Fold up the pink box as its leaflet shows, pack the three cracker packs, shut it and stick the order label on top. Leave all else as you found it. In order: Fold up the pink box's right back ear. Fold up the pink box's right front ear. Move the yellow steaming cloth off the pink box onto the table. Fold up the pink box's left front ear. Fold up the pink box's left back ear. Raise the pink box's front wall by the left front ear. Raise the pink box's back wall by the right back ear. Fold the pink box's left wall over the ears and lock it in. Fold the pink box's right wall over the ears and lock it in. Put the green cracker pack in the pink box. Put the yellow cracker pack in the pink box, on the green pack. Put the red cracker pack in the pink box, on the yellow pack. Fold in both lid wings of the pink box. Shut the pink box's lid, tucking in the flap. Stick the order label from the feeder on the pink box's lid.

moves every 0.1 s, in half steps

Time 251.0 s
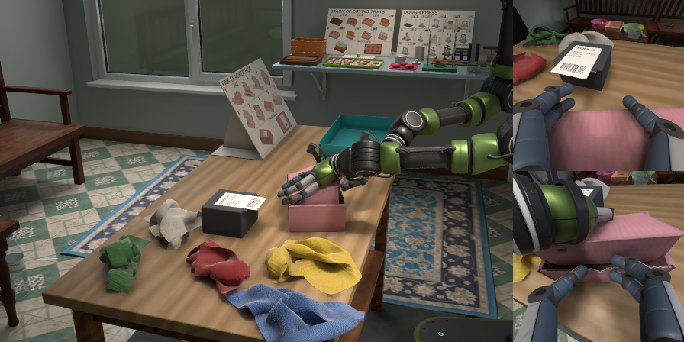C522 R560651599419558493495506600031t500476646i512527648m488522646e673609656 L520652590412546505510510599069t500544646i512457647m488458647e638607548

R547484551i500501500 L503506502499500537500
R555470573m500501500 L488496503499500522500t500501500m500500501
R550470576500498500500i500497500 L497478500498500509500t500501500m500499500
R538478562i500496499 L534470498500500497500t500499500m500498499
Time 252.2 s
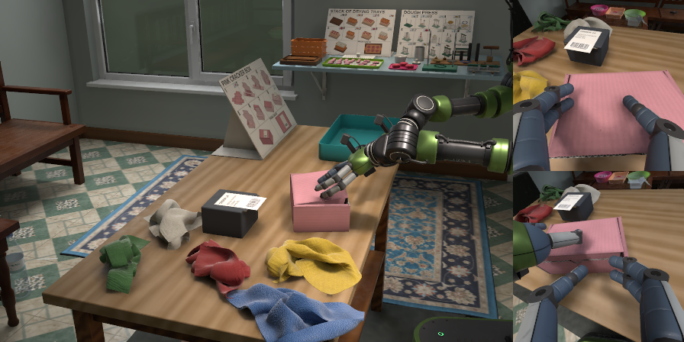C522 R570644612419558492495506600030t500476646i512523647m488523647e688606660 L544648588419558504511509599070t500544646i512457647m488457646e659609542

L500532503
L499524504499500494500
L498518503t500499500
hold
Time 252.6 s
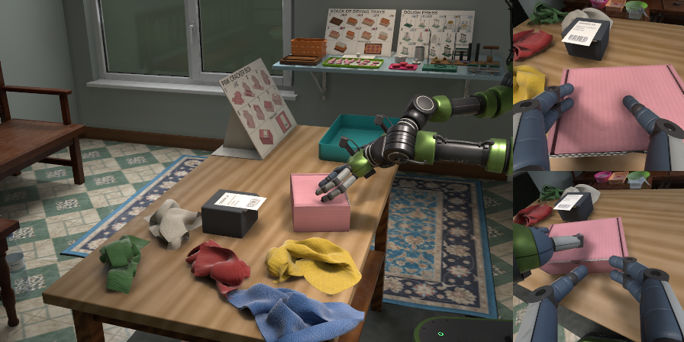C522 R570644612419557492495506600030t500476646i512523647m488523647e688606660 L544650588421561504512509599070t500544646i512457647m488457646e658609542

hold
hold
hold
hold
R467500517492496474500t500505500i500496500m500496500 L498492503t500496500i500504500m500505501
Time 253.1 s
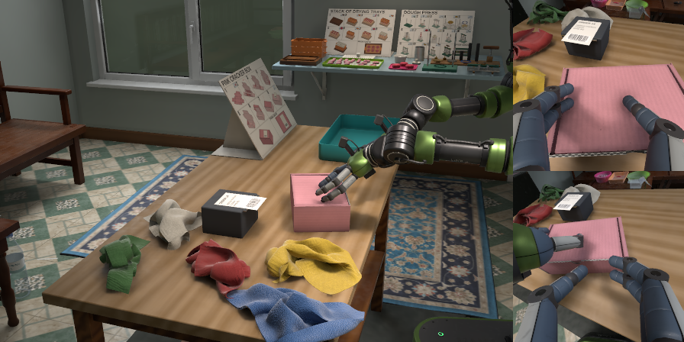C522 R570644612419558492495506600030t500476646i512523647m488523647e688606660 L544650588421561504512509599070t500544646i512457647m488457646e658609542

R434492533483492449500t500511500i500489500m500489500 L494468501496502502500t500488500i500512500m500512500
R402484548478490427500t500509497i500494498m500494498 L470454490479514514500t500488500i500512500m500512500
R392488556477490415500t500503500i500498500m500497500 L441456478458526528500t500488500i500512500m500512500
R384494559479490409500t500502499i500499499m500498499 L419464468440540539500t500488500i500512500m500512500
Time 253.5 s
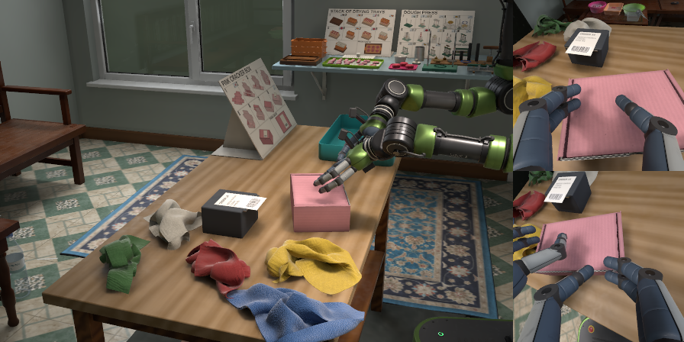C522 R560642617439577482494518598014t500485644i512516646m488516646e669609653 L541644587418557503516518597047t500532646i512468647m488468647e657609542

R385510561482490405500t500513495i500489497m500489497 L410470466431546543500t500492500i500508500m500508500
R395518555483490407500t500502501i500498501m500498501 L410474466429550544500t500487496i500511497m500510497
R411526547487490412500t500500501i500498501m500498501 L413476469428554541500t500497500i500503500m500503500
R438530535490492427500t500504499i500496499m500496499 L416480471428556538500t500493498i500505499m500505499
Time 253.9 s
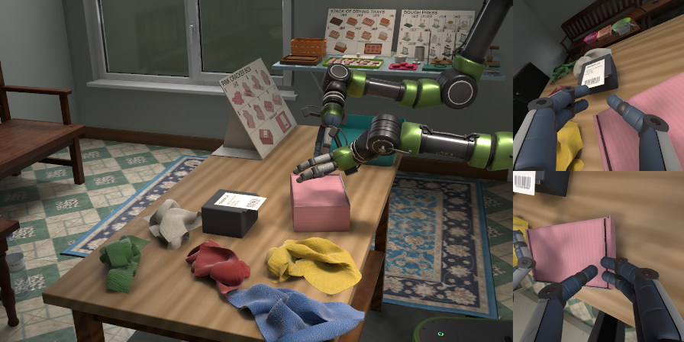C522 R544641624481594471500529596006t500489644i512512646m488512646e632604654 L528638581408539508530555578023t500520644i512479645m488479645e649609544

R462536524494494445500t500498501i500500501m500500501 L421488472428558535500t500484494i500512496m500513496
R485542513498498463500 L427502474428562531500t500498500i500502500m500502500
L432510473428564528500t500492497i500507498m500507498
Rm500501500 L441520472429566524500t500510504i500494503m500494503
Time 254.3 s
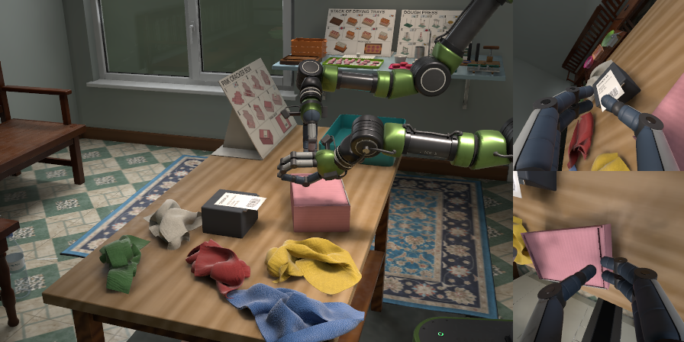C522 R539640627499595469503531595006t500488645i512512647m488511647e617597656 L517635577407528525536584540011t500513642i512485645m488485645e639608545

L449526471433568519500
L460542470437566512500
L469554471444562507500
R509546502 L480556477456548504500
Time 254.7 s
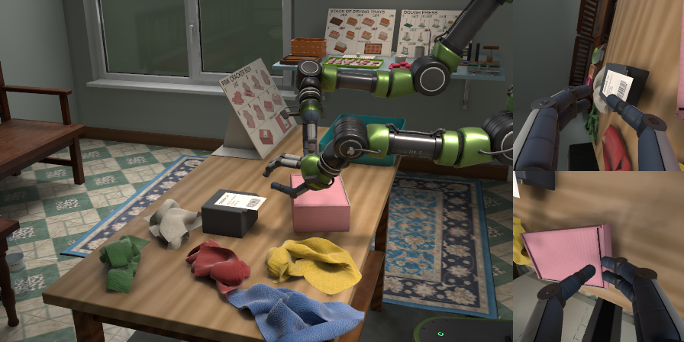C522 R539640627499595470503530595007t500487645i512512647m488512646e616596656 L510636573417530546532595497022t500520645i512480647m488481647e628605544

L487552485470532500500
L493544492484518498500
hold
hold
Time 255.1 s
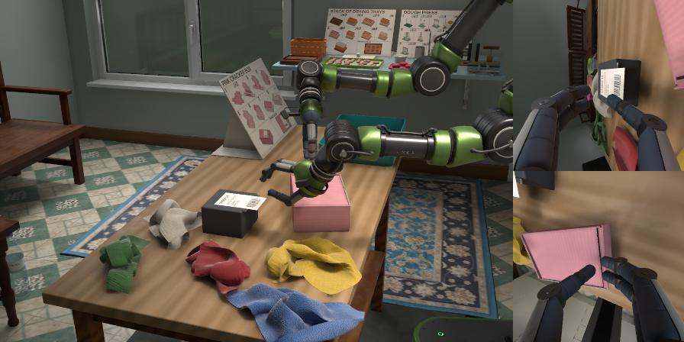C522 R539640627499595470503530595007t500487645i512512647m488512646e617596656 L509639571423534553528594481023t500520645i512480647m488481647e624604543

hold
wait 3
R507544500
R507540500 L499530502
R507538500 L499528502
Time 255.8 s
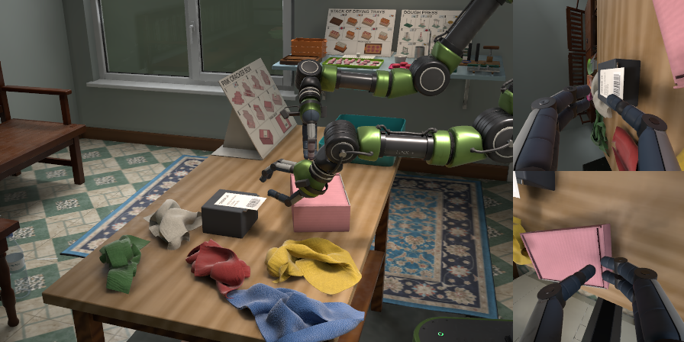C522 R539640627499595470503530595007t500487645i512512647m488512646e616596656 L509639571423534554528594480023t500520645i512480647m488481647e624604543

hold
hold
hold
hold
L502574501
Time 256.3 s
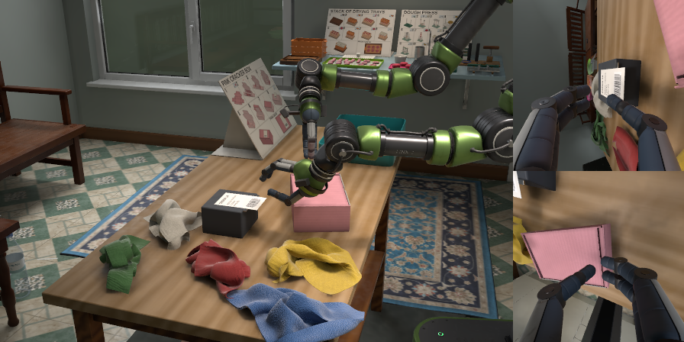C522 R539639627499595470503530595007t500487645i512512647m488512646e616596656 L509639571423534554528594480023t500520645i512480647m488481647e624604543

L503614502499502492500
L501636506
L496630512
L491610515499500489500
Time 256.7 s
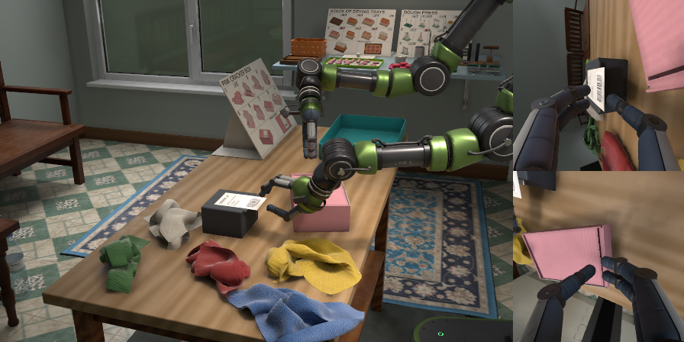C522 R539639627499595470503530595007t500487645i512512647m488512646e616596656 L508650572423534554528594480023t500520645i512480647m488481647e622603543

L487588520
L486576522
L487572523498500486500
R507544500 L495570516
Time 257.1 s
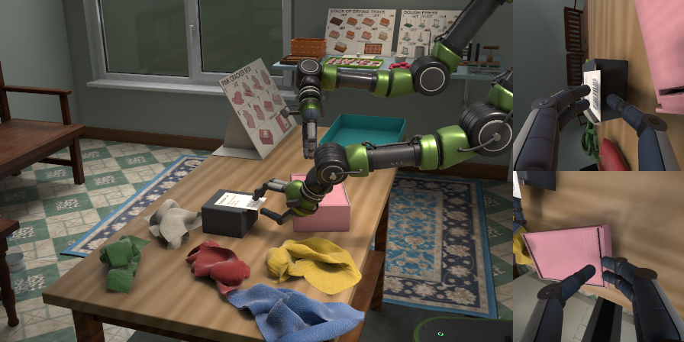C522 R539639627499595470503530595007t500487645i512512647m488512646e616596656 L504653575423534554528594480023t500520645i512480647m488481647e617601545

L503568510
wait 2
L516566502500500487500
hold
Lt500497500i500504500m500504500
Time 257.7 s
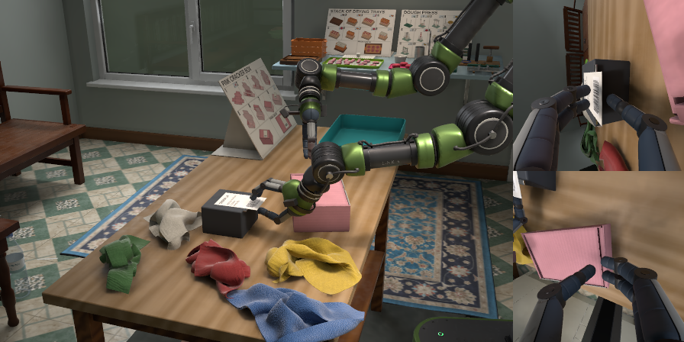C522 R539639627500595470503530595007t500487645i512512647m488512646e616596656 L503653576423535554528594480023t500520645i512480647m488481647e615600545

L514568501t500496500i500505500m500505500
Lt500496500i500505500m500505500
Lt500496500i500505500m500505500
Lt500496500i500505500m500505500
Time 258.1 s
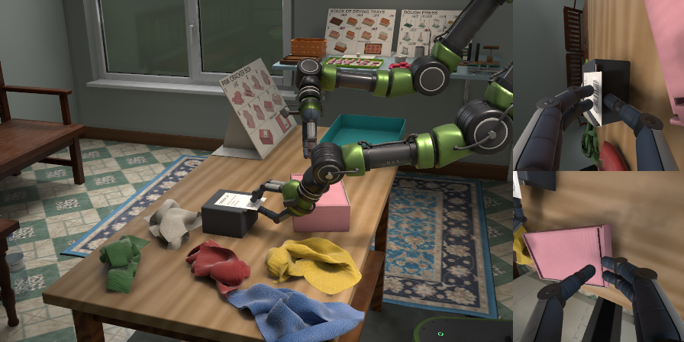C522 R539639627499595470503530595007t500487645i512512647m488512646e616596656 L503653576423534554528594480012t500516645i512486647m488486647e615600545

Lt500496500i500505500m500505500
Lt500496500i500505500m500505500
Lt500496500i500505500m500505500
Lt500496500i500506500m500505500
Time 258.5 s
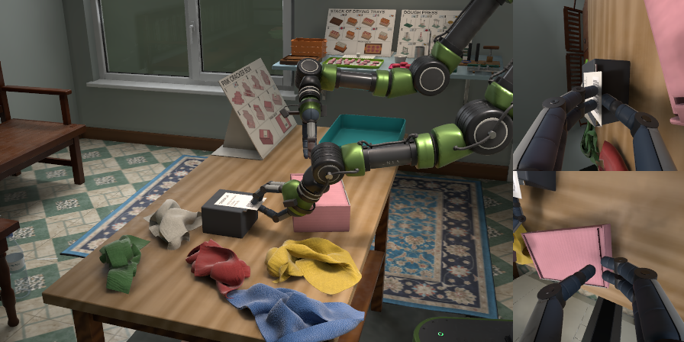C522 R539639627499595470503530595007t500487645i512512647m488512646e616596656 L502653576423534554528594480002t500511645i512492647m488492647e615600545

Lt500496501i500505500m500505500
Lt500496500i500501499m500501499
Lt500499500i500503499m500502499
Lt500495497i500507497m500506497
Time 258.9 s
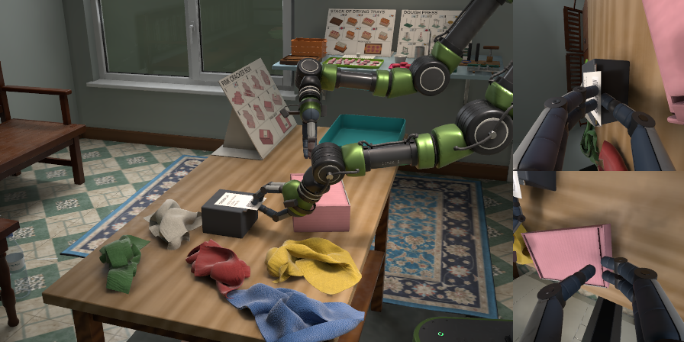C522 R539639627499595470503530595007t500487645i512512647m488512646e616596656 L503653575423535554528594480000t500510646i512492647m488492647e615600545

Lt500491495i500511496m500510496
Lt500487493i500512495m500512495
hold
R507544500 Lt500488494
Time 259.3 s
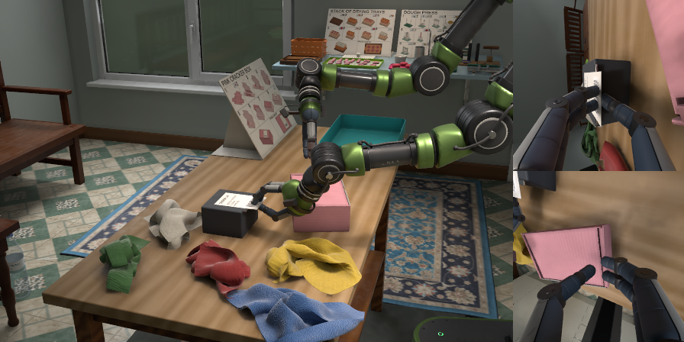C522 R539639627499595470503530595007t500487645i512512647m488512646e616596656 L502653576423534554528594480000t500508645i512494647m488494647e615600545

hold
hold
hold
hold
L514560501
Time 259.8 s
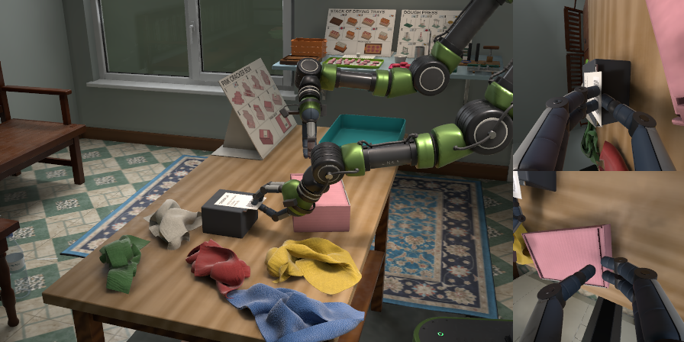C522 R539639627499595470503530595007t500487645i512512647m488512646e616596656 L502653576423534554528594480000t500508645i512494647m488494647e615600545

L514552501
L512534501500500487500
L510516500499500489500
L510494500
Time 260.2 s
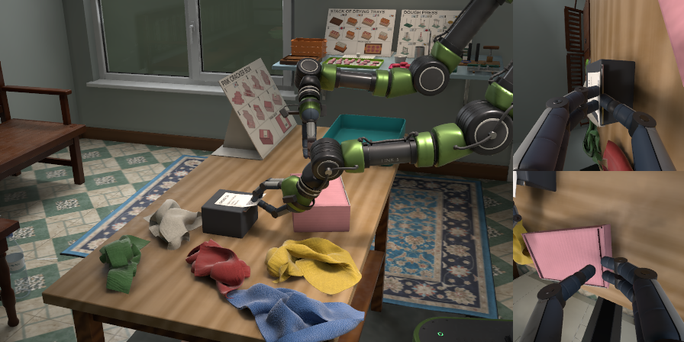C522 R539639627500595470503530595007t500487645i512512647m488512646e616596656 L502650576423534554528594480000t500508644i512494647m488495646e615600545

L507474500499500492500
L504452501
L505436506501498496500
L538442529502490497500
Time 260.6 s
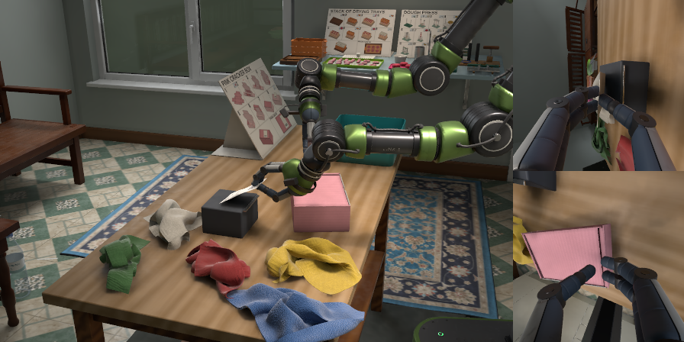C522 R539639627500595470503530595007t500487645i512512647m488512646e616596656 L503638576423535554528594480000t500507644i512495647m488495646e617601545

L580458557505480496500
L619472579508472499500
L640476587510468500500
L649484589510468500500
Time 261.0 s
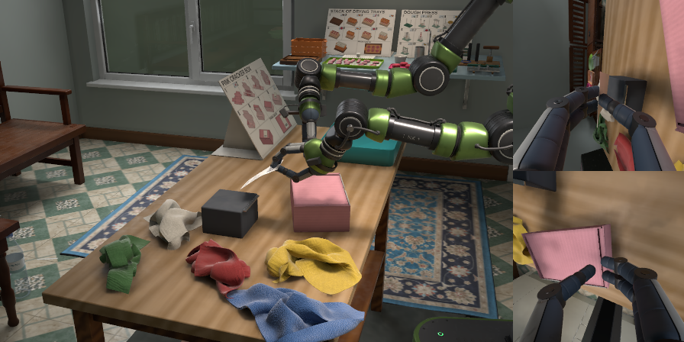C522 R539639627500595470503530595007t500487645i512512647m488512646e616596656 L518631585418534545531594486000t500507644i512495647m488495646e633606547

L647490588510468500500
L635506584510472500500
L620520574508476499500
L591524559507482500500t500491496i500511495m500509496
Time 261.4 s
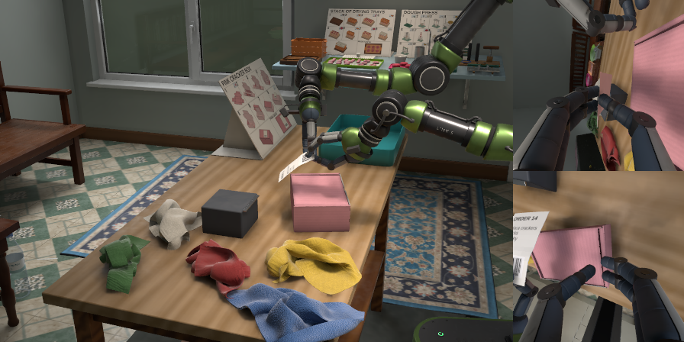C522 R539639627499595470503530595007t500487645i512512647m488512646e616596656 L539629597411533533533594496000t500507644i512495647m488495646e651609545

L561522542504488501500
L533518526
hold
hold
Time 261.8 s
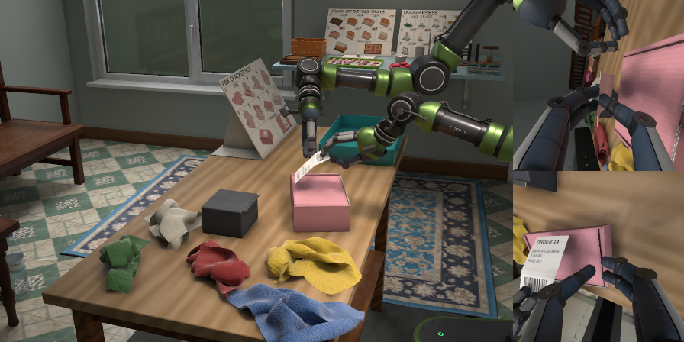C522 R539639627499595470503530595007t500487645i512512647m488512646e616596656 L547631601410532529533594500000t500507644i512495647m488495646e656609542

hold
hold
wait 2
L496510505
L498514506
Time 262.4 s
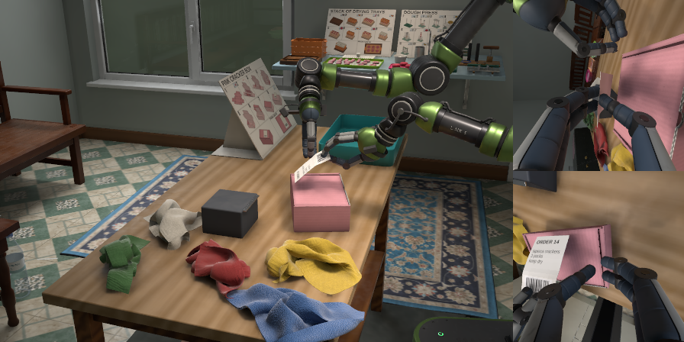C522 R539639627499595470503530595007t500487645i512512647m488512646e616596656 L548631602410532529533594500000t500507644i512495647m488495646e656609542

L497516508
hold
hold
L498510506
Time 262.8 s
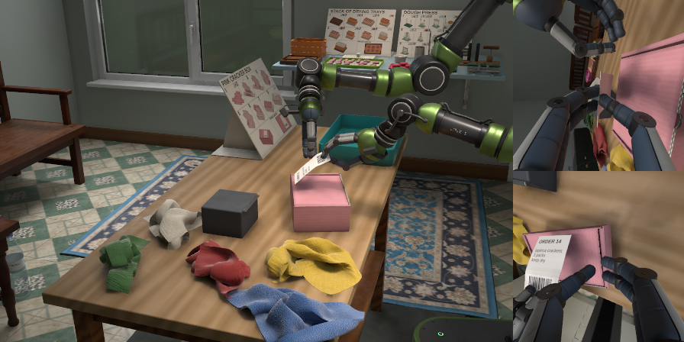C522 R539639627499595470503530595007t500487645i512512647m488512646e616596656 L548632602410532529533594500000t500507644i512495647m488495646e656609542

hold
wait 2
L499532504
L499552504500500497500
L505562504499500492500
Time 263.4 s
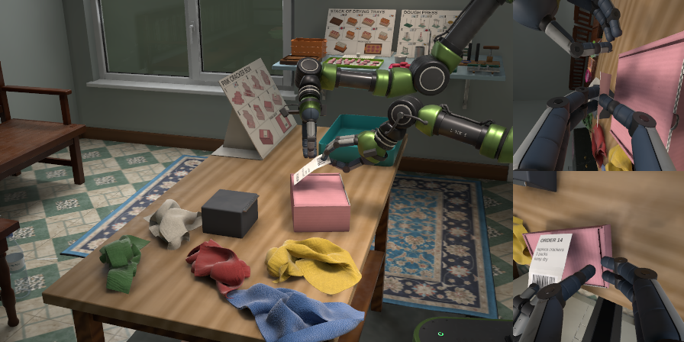C522 R539639627499595470503530595007t500487645i512512647m488512646e616596656 L548635602410532529533594500000t500507644i512495647m488495646e657609542

L509556505499500484500
L514548505499500479500
L515546504500500474500
L512544504498500470500
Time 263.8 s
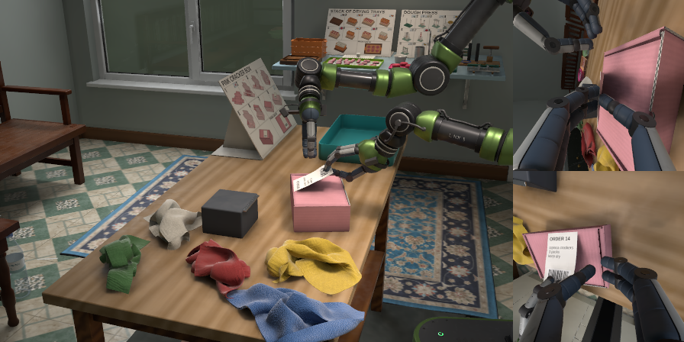C522 R539639627499595470503530595007t500487645i512512647m488512646e616596656 L550642602413540529541591500000t500507644i512495647m488495646e656609543

R510548493 L509546505498502466500
R511550453499498489500 L506546505498502463500
R513556407 L506544505498502463500
R513568371 L504534505499500472500
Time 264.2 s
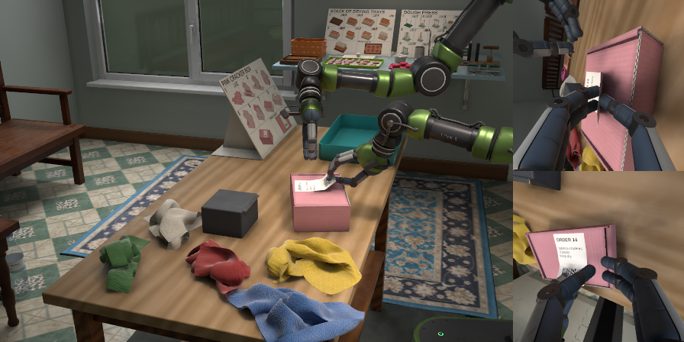C522 R539639622499595469503531595007t500487645i512512647m488512646e616596654 L552648602421554529557582499000t500507644i512495647m488495646e652609545

R513582361
R513592384500500487500 L499514504499500492500
R515598415501500486500 L496512505
R515602454
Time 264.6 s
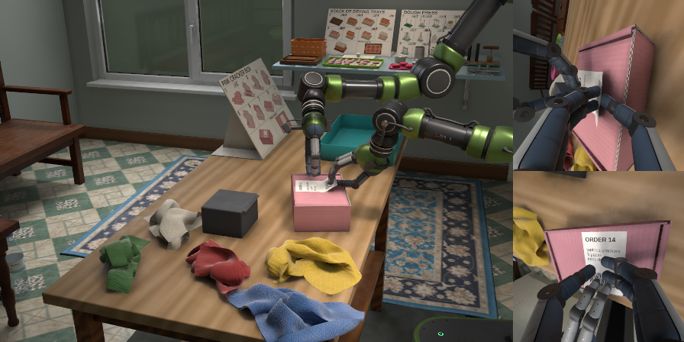C522 R539643605499595469502531595007t500487645i512512647m488512646e616596648 L553650602425560529562578499000t500508644i512496646m488494647e650609546

R517602478
R518592493 Lt500491497i500510495m500511495
hold
hold
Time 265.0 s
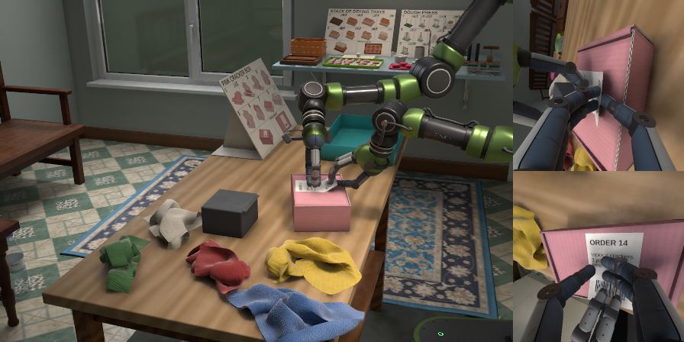C522 R539649600499595469502531595007t500487645i512512647m488512646e615595646 L553650602426560528563578499000t500508645i512496646m488494647e649609546

R519564505
hold
hold
R518562503
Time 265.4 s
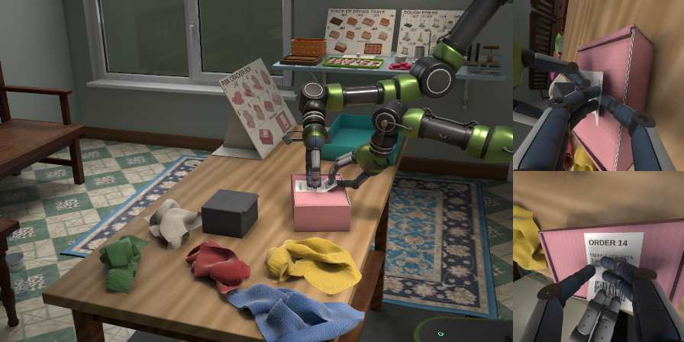C522 R539650600499595469502531595007t500487645i512511646m488512646e615595646 L553650602426560528563578499000t500508645i512496646m488495647e649609546

R518566503
R519570502
R519572502501500483500i500503501
R519572502m500502501
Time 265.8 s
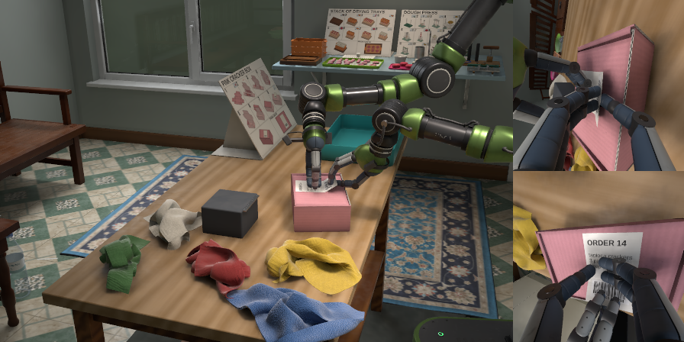C522 R539650600499595469502531595004t500487645i512508645m488510645e615595646 L553650602426560528563578499000t500508645i512496646m488495647e649609546

Ri500506503m500503502
R519570502i500507504m500505503
Ri500509504
Ri500510505m500507504
Ri500512505m500509504
Ri500513506m500510505
Ri500514506m500511505
Ri500515507m500512506
